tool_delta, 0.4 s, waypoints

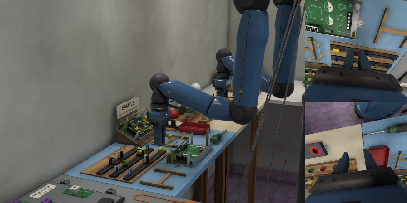R 323 531 2061, 0 100 0, -42 0 -91, 45. L 22 562 1625, -1 100 0, -43 0 -90, 19. Base. Camera 650, 0 24 97, 100 1 0

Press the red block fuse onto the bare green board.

R500500500 L596444505500501499481 B500500500
